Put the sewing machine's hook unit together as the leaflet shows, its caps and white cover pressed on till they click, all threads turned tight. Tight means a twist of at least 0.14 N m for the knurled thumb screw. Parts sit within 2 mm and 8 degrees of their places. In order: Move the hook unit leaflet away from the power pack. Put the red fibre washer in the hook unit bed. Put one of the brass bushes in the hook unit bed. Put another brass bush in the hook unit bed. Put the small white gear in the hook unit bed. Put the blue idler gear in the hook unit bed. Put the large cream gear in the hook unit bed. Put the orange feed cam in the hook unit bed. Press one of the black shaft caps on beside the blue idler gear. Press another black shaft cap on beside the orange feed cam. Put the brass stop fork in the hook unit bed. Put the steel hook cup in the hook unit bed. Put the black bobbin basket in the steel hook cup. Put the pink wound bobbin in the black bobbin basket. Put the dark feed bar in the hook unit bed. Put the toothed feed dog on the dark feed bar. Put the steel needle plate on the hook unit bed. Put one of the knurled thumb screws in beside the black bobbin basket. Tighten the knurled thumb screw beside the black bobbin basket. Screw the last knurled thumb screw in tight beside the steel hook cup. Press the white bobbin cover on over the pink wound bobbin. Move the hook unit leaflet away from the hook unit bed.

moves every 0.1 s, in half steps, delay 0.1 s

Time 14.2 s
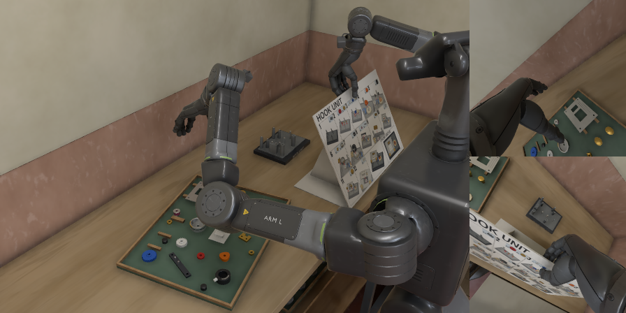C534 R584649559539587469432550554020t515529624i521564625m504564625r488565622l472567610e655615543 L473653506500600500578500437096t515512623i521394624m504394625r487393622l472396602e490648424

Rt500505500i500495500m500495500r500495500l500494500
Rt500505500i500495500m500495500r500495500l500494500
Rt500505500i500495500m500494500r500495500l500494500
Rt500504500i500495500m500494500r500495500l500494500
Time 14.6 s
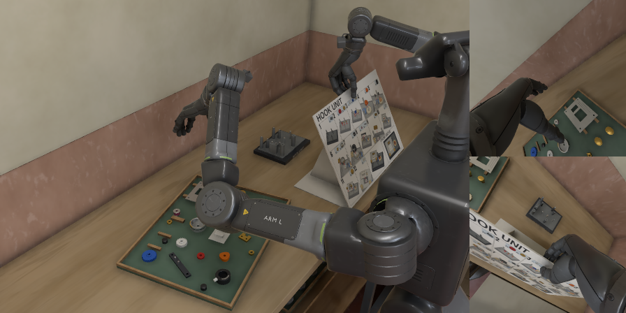C534 R584649559539587469432550554008t515535624i521559626m504558626r488559622l472560610e655615543 L473653506500600500578500437096t515512623i521394624m504394625r487393622l472396602e490648424

Rt500505500i500495500m500494500r500494500l500494500
Rt500505500i500494500m500494500r500494500l500495500
Rt500505500i500495500m500499500
Rt500507497i500496498m500497498r500498499l501495500
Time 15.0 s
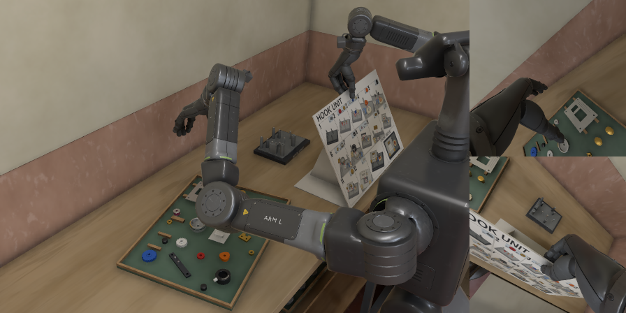C534 R584649559539587469432550554000t515538625i521553626m504553626r487553622l472554610e655615543 L473653506500600500578500437096t515512623i521394624m504394625r487393622l472396602e490648424

Rt502520491i499491495m500494496r500496498
Rt504531484i499486492m501491495r501495498l501497499
R499496496t504532483i499485492m501491495
Ri498484492l501497499
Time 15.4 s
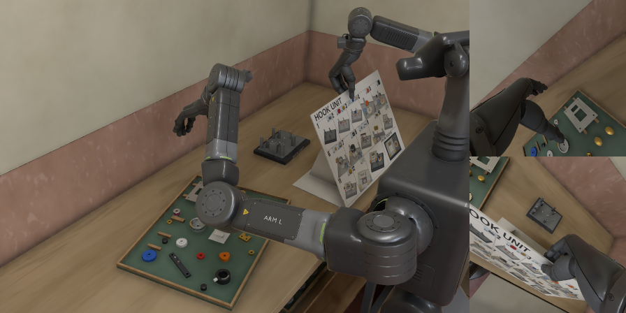C534 R584649559539587469432550553000t516540624i524552625m504552625r488552622l473551609e655615543 L473653506500600500578500437096t515512623i521394624m504394625r487393622l472396602e490648424

Rt503531484l500498499
Rr500496498
Ri494484492
hold
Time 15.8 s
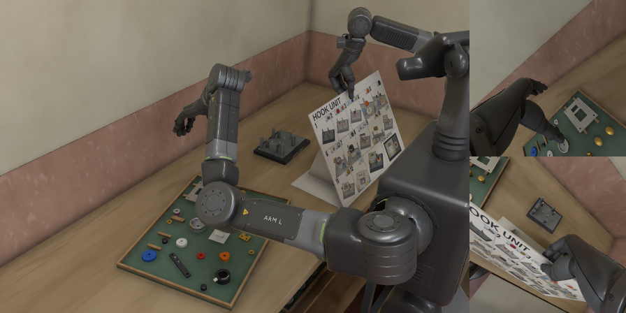C534 R584649558539587469432550553000t517540624i523553625m504552625r487551622l472550609e655615543 L473653506500600500578500437096t515512623i521394624m504394625r487393622l472396602e490648424

hold
Rr501495498l502499500
hold
R500496498
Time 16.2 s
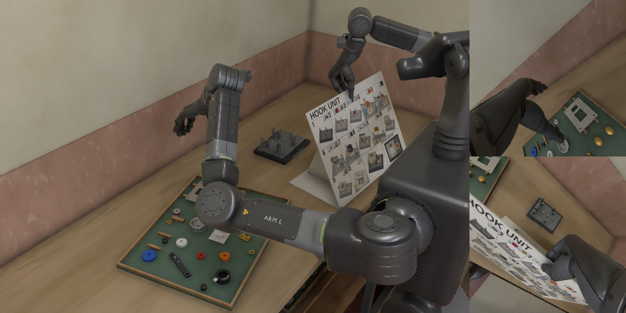C534 R584649559539587469432550553000t516541624i518553625m504552625r487551622l473550609e655615543 L473653506500600500578500437096t515512623i521394624m504394625r487393622l472396602e490648424

hold
hold
Rt502530484r501495498l499499500
hold
hold
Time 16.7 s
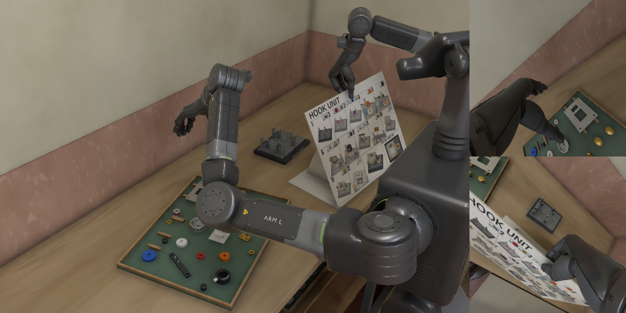C534 R584649559539587469432550553000t516541624i518553625m504552625r487551622l472550609e655615543 L473653506500600500578500437096t515512623i521394624m504394625r487393622l472396602e490648424

R500482498
R500470498
R499458496
R501452496
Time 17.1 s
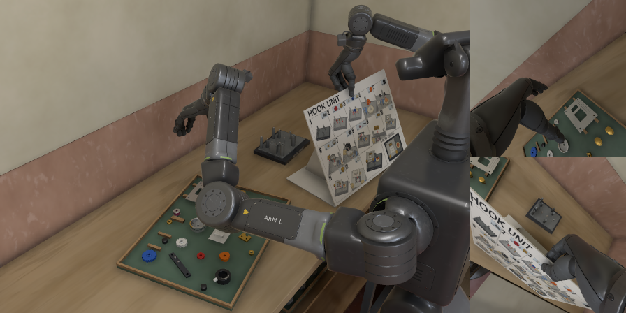C534 R584647559538587469432549554000t516541623i518554625m504552625r487550622l472549609e655615543 L473653506500600500578500437096t515512623i521394624m504394625r487393622l472396602e490649424

R507442504
R520440512502498498500t501529485i501481492
R537458527502494498500
R553478538500492498500e522502493
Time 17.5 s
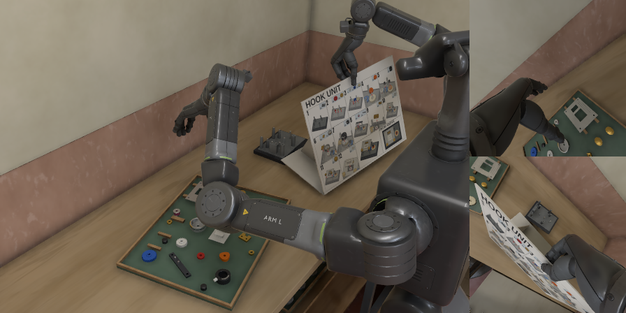C534 R586636561539587470431549554000t517541624i521554625m504551625r488547620l472549609e654611542 L473653506500600500578500437096t515512623i521394624m504394625r487393622l472396602e490648424

R564494547498492500500t499530484i497483492m500493497
R564496547500492500500
R562496546500492498500
R560494546502492498500
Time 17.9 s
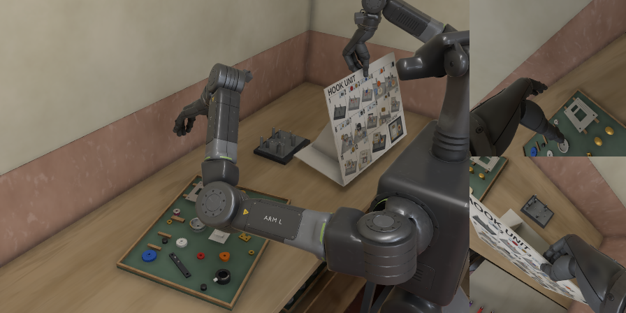C534 R598635570540587472428549550000t518540624i524553625m503551625r487549621l472549609e659614541 L473653506500600500578500437096t515512623i521394624m504394625r487393622l472396602e490649424

R558494543500492498500
R554496542
R545496536500504500500
R536496530500514500500t498531484
